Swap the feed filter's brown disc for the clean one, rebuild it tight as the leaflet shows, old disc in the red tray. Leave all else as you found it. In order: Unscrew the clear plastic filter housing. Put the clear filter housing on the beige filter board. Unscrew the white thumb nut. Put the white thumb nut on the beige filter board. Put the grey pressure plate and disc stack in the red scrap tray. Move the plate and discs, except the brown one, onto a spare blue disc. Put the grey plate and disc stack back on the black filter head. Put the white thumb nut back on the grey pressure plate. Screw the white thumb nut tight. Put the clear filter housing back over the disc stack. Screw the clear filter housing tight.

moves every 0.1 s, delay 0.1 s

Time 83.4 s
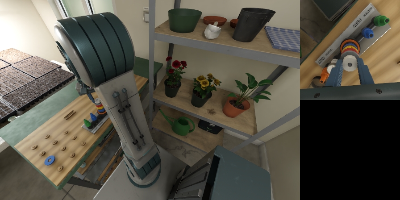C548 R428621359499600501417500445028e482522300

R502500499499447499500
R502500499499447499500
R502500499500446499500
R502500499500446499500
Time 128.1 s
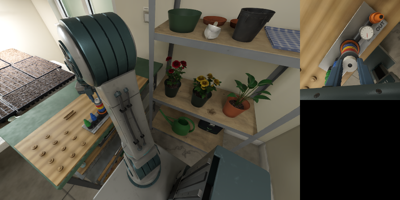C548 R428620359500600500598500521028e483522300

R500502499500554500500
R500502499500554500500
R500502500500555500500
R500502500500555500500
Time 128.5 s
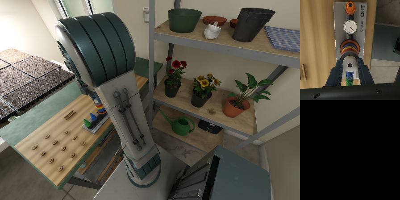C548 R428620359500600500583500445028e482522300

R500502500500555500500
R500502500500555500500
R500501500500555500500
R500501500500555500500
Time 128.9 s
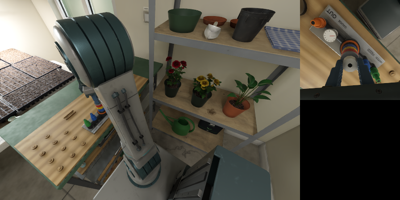C548 R428620359500600500517500401028e481522300

R500501500501555500500
R500501500500555500500
R500501500500555500500
R500501500501555500500
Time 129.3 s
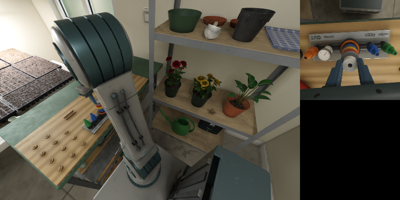C548 R428620359500600500439500420028e481522299

R501501501500555500500
R501501501500555499500
R501501501500555499500
R501501501500555499500
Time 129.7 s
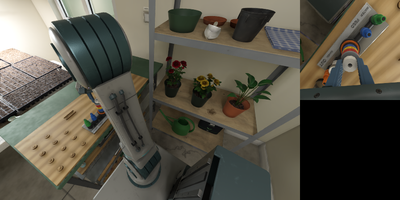C548 R428620359500600500401499490028e481522299

R501501501500555499500
R501501501500555499500
R501501501500555499500
R501501501500555499500
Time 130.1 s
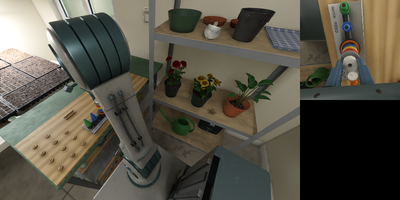C548 R428620359499600500424500565028e480522298

R501501501500555499500
R501501501500555499500
R501501501500555500500
R502500501500551500500
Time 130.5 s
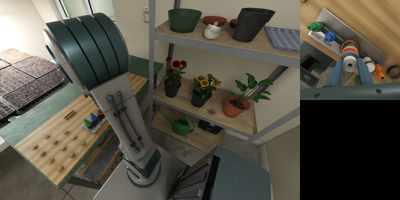C548 R428620359500600500496500600028e480522298

R502500501500532499500
hold
R501500501500502500500
hold
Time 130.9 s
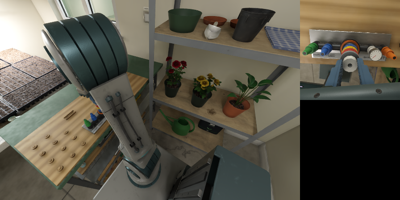C548 R428620359500600500534500594028e480522298

R501500501500500500510
R502500501500500500509
hold
R500500500
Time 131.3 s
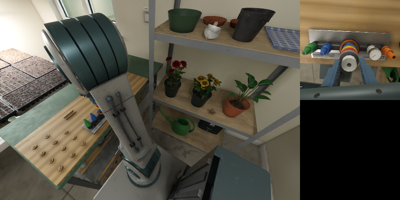C548 R429620359500600500534500594037e480522298

R499500499500497500500
R499500500500478500500
R500500500500457500500
R500500500500448500500
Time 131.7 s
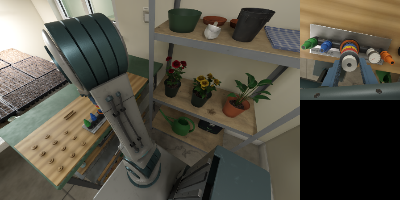C548 R428620359500600500502500600037e480522298

R500500500500447500500
R500500500500447500500
R500500500500447500500
R500500499499446500500
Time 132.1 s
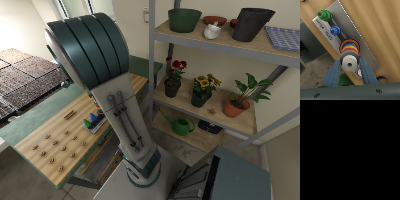C548 R428620359500600500430499571037e480522298

R500500500499446499500
R500500500500447500500
R500499500500447500500
R500499500500447500500
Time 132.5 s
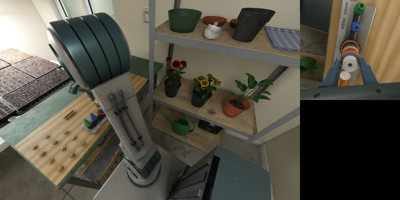C548 R428620359500600500400500498037e481522299

R500500500500446500500
R500500500500446500500
R500500500500447500500
R500500500500447500500
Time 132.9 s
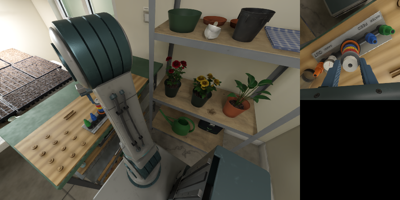C548 R428620359500600500432500427037e481522299

R500500499500447500500
R500500499500447500500
R500500500499446500500
R500500500499446500500
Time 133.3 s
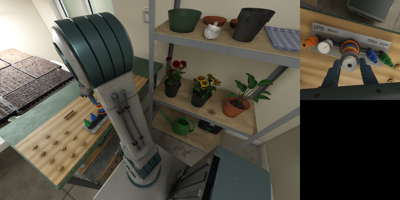C548 R428620359500600500506500400037e482522299

R500500500500447500500
R500500500500447500500
R500500500500447500500
R500500500500446500500
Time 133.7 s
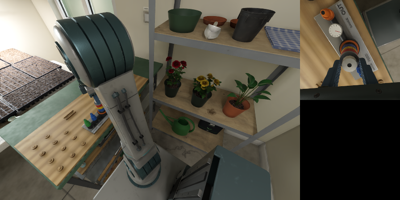C548 R428620359500600500576500435037e482522300

R500499500500446500500
R500500500500447500500
R500500500500451500500
R500500500500469500500
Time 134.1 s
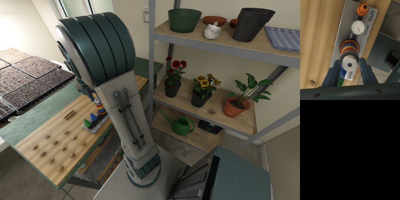C548 R428620359500600500600500507037e482522300

R500500500500489500500
hold
hold
R500500500500500500463
hold
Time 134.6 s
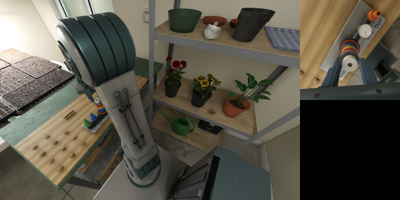C548 R428620359500600500598500517037e482522300

hold
hold
R500500500500512500500
R500500500500533500500
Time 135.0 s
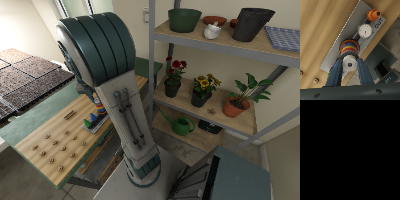C548 R428620359500600500599500515028e482522300

R500500500500548500500
R500500500500553500500
R501500500501554500500
R501500500501554500500
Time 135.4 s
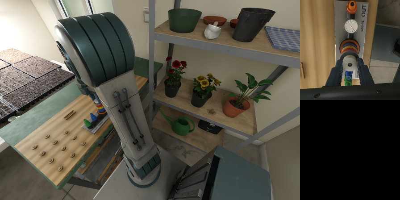C548 R428620359500600500585500448028e482522300

R501500500500553500500
R501500500500553500500
R501499500501554500500
R501499500501554500500
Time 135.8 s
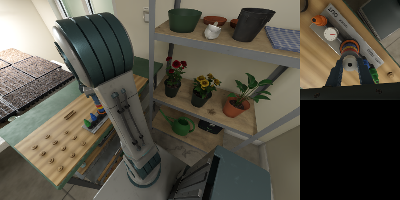C548 R428620359500600500521500402028e482522299

R501499499501553500500
R501499499500553500500
R501499499500554500500
R501499499500554499500
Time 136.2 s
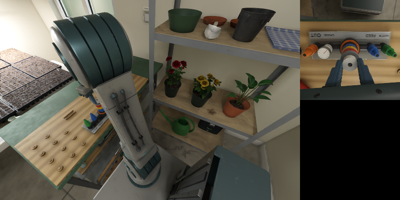C548 R428620359499600500444500417028e481522299

R501499499500553499500
R501499499500553499500
R501499499500554499500
R501499499500554499500
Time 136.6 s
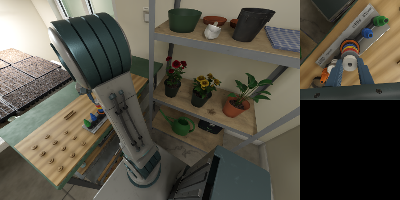C548 R428621359499600500402499483028e481522299

R500499499500553499500
R500499499500553499500
R500499499500554499500
R500499499500554499500
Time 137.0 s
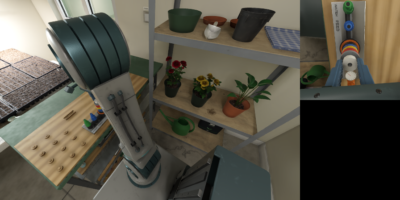C548 R428621359500600500419500559028e480522298

R500499499500553500500
R499499499500553500500
R499499500499554500500
R499499500500554500500
